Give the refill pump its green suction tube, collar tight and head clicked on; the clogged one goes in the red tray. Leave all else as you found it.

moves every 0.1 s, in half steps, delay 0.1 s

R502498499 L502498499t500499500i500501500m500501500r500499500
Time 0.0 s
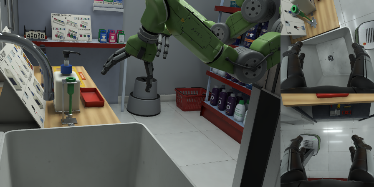C518 R522558609477597488467503594126t518426647i518574647m482574647r482426647e589525568 L493556478468589533595532505126t518574647i518426647m482426647r482574647e580537467

R485498482495480508500t500506500i500494500m500494500r500506500e494510507 L499498498511500507500t500494500i500506500m500506500r500494500e498498501
R457496458487448524500t500512500i500489500m500489500r500511500e483516517 L497496492525498516500t500488500i500512500m500512500r500488500e509500495
R437494438485420535500t500511500i500489500m500489500r500511500 L495496487539494524500t500489500i500512500m500512500r500488500
R430490425487406541500t500509499i500490499m500490499r500510499 L494494483548492533500t500491500i500511500m500511500r500489500
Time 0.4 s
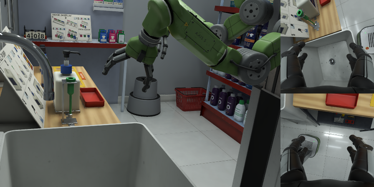C518 R513557601470592473437503578110t518437647i518563647m482563647r482437647e586527571 L491555477460579546591540512109t518563647i518437647m482437647r482563647e584539465

R430490419494400543500t500506500i500489500m500489500r500511500 L494494483554488538500t500494500i500511500m500511500r500489500
R434490418502398546500t500505500i500489500m500489500r500511500 L491494482554482538500t500495500i500511500m500511500r500489500
R438490418508398546500t500505500i500488500m500488500r500512500 L492494484550478539500t500495500i500511500m500511500r500489500
R444490418515400546500t500507500i500489500m500489500r500511500e463484509 L494494483549472540500t500493500i500511500m500511500r500489500
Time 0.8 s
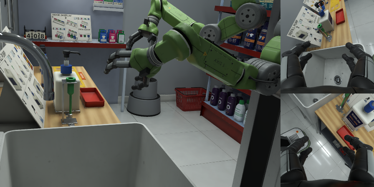C518 R499555583473583451404477515090t518444647i518550647m482550647r482450647e578527575 L488553474436544563575553540089t518555647i518450647m482450647r482550647e596546465

R451490418522402547500t500508500i500489500m500489500r500511500 L496494484546468539500t500492500i500511500m500511500r500489500
R455490418524402549500t500508500i500488500m500488500r500512500 L498492484543464535500t500491500i500512500m500512500r500488500
R462490418527402550500t500509500i500488500m500488500r500512500 L498494484539462531500t500491500i500505500m500505500r500495500
R466490419526404552500t500509500i500495500m500495500r500505500 L498494484533462526500t500491500i500505500m500505500r500495500
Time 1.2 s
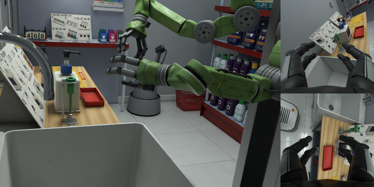C518 R489554566482584448432451445066t518455647i518536647m482536647r482464647e570524574 L486550470415507552548551571066t518545647i518463647m482463647r482537647e609550471

R469490420526404552500t500509500i500496500m500496500r500504500 L498494484528460519500t500492500
R471490421524404553500t500510500 L498492484527460516500t500496500
R476488422524406553500t500509499i500483497m500483497r500517497 L499492485525462510500t500499500
R480490422526406552500t500502500i500499500m500499500r500501500 L499492485523462504500t500495499i500508499m500508499r500492499
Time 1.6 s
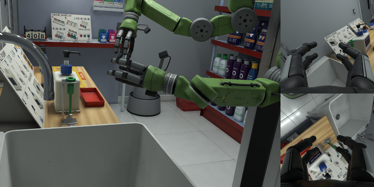C518 R483552549485586452505452412047t518467647i518530646m482530646r482470646e565522571 L485549465404489526520539590057t518538647i518465647m482465647r482535647e618551474

R483490423528406554500t500506499i500495499m500495499r500505499 L501490485522464501500t500497500i500500499m500500499r500500499
R486490426528408554500t500500501i500507501m500507501r500493501 L501490485521466499500t500498500i500499500m500499500r500501500
R489490429530408553500 L502492482519466495500
R492492433534410553500 L505490483519466493500
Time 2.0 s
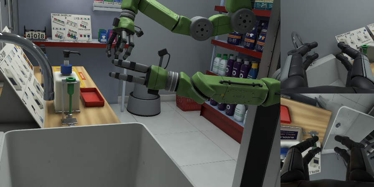C518 R479550534482590459574485434045t518469647i518530646m482530646r482470646e563521566 L485547461401488499496525597053t518535647i518466647m482466647r482534647e623551473

R496492437537412555500t500499500 L506486481518466491500i500499500m500499500r500501500
R502492442539412554500e516518479 L506484481517468489500
R507492449541414555500 L509486478518468485500
R511492455541414555500 L508486476519468482500
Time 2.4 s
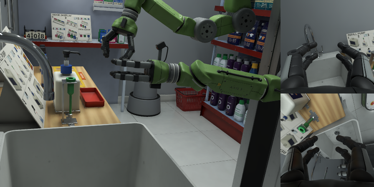C518 R478549521468590470595532496048t518468647i518532647m482532647r482468647e566523561 L486545456403498475475514596054t518535647i518465647m482465647r482535647e624548471

R515494460543414554500 L509486473520470478500
R516492462543414554500 L511484471520472473500
R519492465543414553500 L510486469521474469500
R521494469543414553500 L510486469522478466500
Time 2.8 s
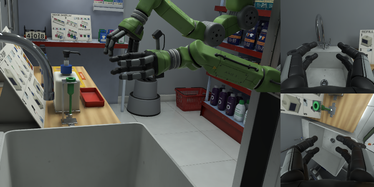C518 R481548513452583472557554562048t518467647i518532647m482532647r482468647e575526561 L488543449412520457457506590054t518535647i518465647m482465647r482535647e618545470

R520494473545414552500 L511486466523484464500
R521494477547416553500 L513484465524490461500
R524494478550418554500 L515484467525494463500
R524494478550422554500 L515484471524498466500
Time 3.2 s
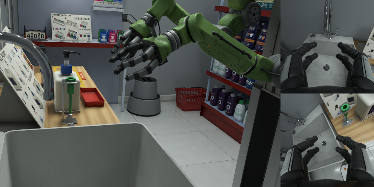C518 R485546507440573465488534593048t518467647i518532647m482532647r482468647e584529565 L490541442425550457451503587054t518535647i518465647m482465647r482535647e608539471

R522494484543436548500 L514486476519502472500
R517496487535452538500e530500519 L512488481517504477500e477488496
R511498494522470524500 L510494486512504485500
R506498498508488510500 L504496494
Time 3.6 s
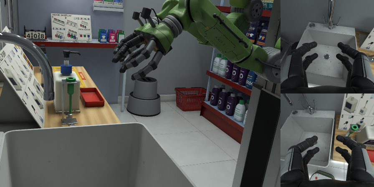C518 R488545504435565460449501586048t518467647i518532647m482532647r482468647e590529569 L493539438433566466454500589054t518535647i518465647m482465647r482535647e601535470

hold
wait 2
R503498501500500500500
L504498501
hold
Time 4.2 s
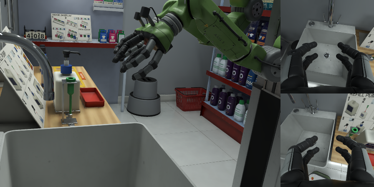C518 R488545504435564460448500585048t518467647i518532647m482532647r482468647e591529569 L493539438434567466454500589054t518535647i518465647m482465647r482535647e601535470

L504498501
hold
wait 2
B501497500
B503491499
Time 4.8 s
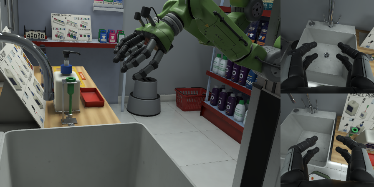C518 R488545504435564460448500585048t518467647i518532647m482532647r482468647e590529569 L493539438434567466454500589054t518535647i518465647m482465647r482535647e601535470

B505482499
B508473499
B510463498
B512456497
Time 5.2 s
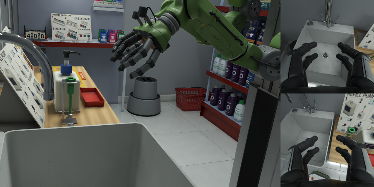C518 R484545512434564460448500585048t518467647i518532647m482532647r482468647e586529579 L489539445434567466454499589054t518535647i518465647m482465647r482535647e595535480

B514449497
B516444497
B517440496
B518438496
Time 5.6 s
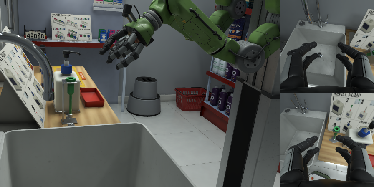C518 R473545535434564461449500586048t518467647i518532647m482532647r482468647e575529601 L477539468433567467455500589054t518535647i518465647m482465647r482535647e584535502

L503498501 B518436496
B518436496
B518437496
B517440496
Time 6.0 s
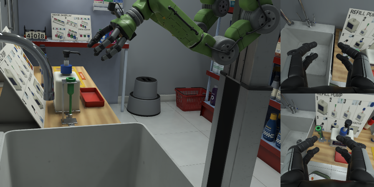C518 R460545562434564462450500587048t518468647i518532647m482532647r482468647e563529627 L464539495433567467456500590054t518535647i518465647m482465647r482535647e571535527

B516445497
B514451497
B512456498
B510464498
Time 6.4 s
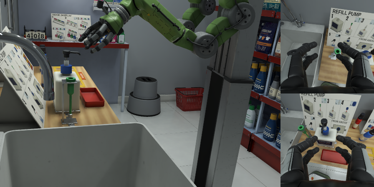C518 R450545585434564462451500587048t518468647i518532647m482532647r482468647e554529647 L452539518433567468457500590054t518535647i518465647m482465647r482535647e561535548

B508473498
B505482499
B503491500
hold
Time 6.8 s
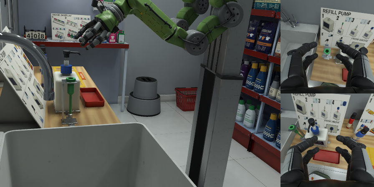C518 R445545595433564462451500587048t518468647i518532647m482532647r482468647e550529656 L447539529433567468457500590054t518535647i518465647m482465647r482535647e557535556

hold
hold
hold
hold
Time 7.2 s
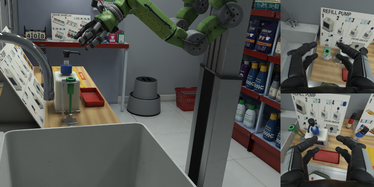C518 R445545594433564462451500587048t518467647i518532647m482532647r482468647e550529655 L448539527433567468457500590054t518535647i518465647m482465647r482535647e557535556

hold
E512499
E538497
E571494
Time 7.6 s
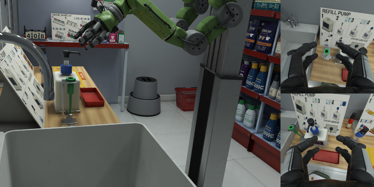C518 R445545595433564462451500587048t518467647i518532647m482532647r482468647e550529655 L447539528433567468457500590054t518535647i518465647m482465647r482535647e556535556

E601492
E616491
E612491
E590493
